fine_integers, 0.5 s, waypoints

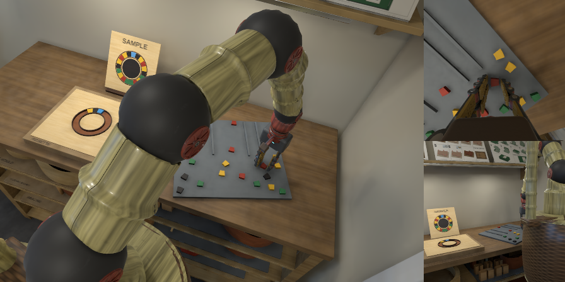R 677 -132 916, 0 0 -100, -15 -99 0, 32. Base. Camera -10 -185 1768, 60 24 -76, 49 -86 11
67682,-13191,91645,-31309,2374,-39,3190,0,0,0

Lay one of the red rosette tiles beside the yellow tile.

67742,-13158,91656,-31312,2372,-42,1792,-3,0,0
